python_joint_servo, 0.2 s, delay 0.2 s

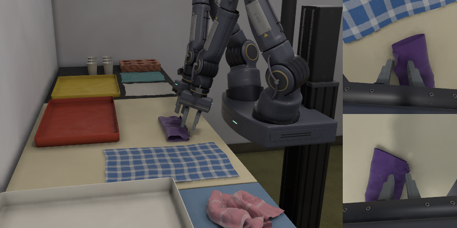R joints -23 32 -6 139 -92 22 -4, 343 -134 48, 28 -2 -96, -90 -34 -26, 22. L joints -54 43 -25 130 -50 10 -33, 353 46 46, 28 -1 -96, 87 -43 26, 30. Torso joints 487. Base. Camera 676 1340 528, -19 -93 -31, -98 20 0
right.servo_j([-0.398, 0.560, -0.104, 2.422, -1.608, 0.375, -0.078])
right.gripper.move(0.022)
left.servo_j([-0.938, 0.758, -0.432, 2.269, -0.876, 0.183, -0.577])
left.gripper.move(0.030)
torso.move(0.487)
base.move(0.000, 0.000, 0.000)

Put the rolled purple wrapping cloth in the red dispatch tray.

right.servo_j([-0.210, 0.554, 0.066, 2.232, -0.931, 0.530, -0.636])
right.gripper.move(0.084)
left.servo_j([-0.583, 0.704, -0.114, 2.089, -0.626, 0.508, -0.782])
left.gripper.move(0.091)
